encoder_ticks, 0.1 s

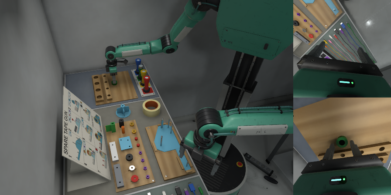R joints -14 29 47 72 29 -85 -7, 232 -751 40, -2 -1 -100, 68 73 -2, 53. L joints 72 15 -87 74 74 -83 59, 652 31 253, 0 0 -100, 0 100 0, 110. Torso joints 931. Base. Camera 1105 118 929, -62 -42 -66, -57 82 1
1891,2383,2583,2863,2377,1085,1971,53,2867,2223,1053,2885,2888,1104,2718,110,931,0,0,2048

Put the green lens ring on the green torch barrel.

1898,2381,2576,2834,2374,1110,1963,53,2867,2223,1053,2885,2888,1104,2718,110,931,0,0,2048
